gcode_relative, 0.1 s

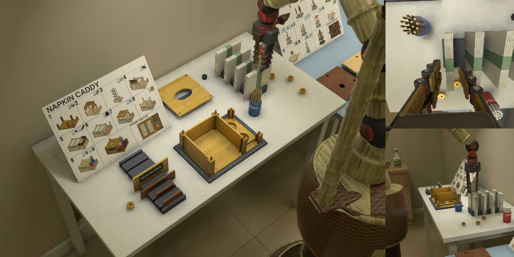R 636 52 170, 1 0 -100, 95 30 1, 34. Base. Camera -621 863 1447, 61 -25 -75, -38 -92 0

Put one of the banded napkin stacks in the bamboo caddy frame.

G91 G1 X-0.3 Y0.2 Z-4.3
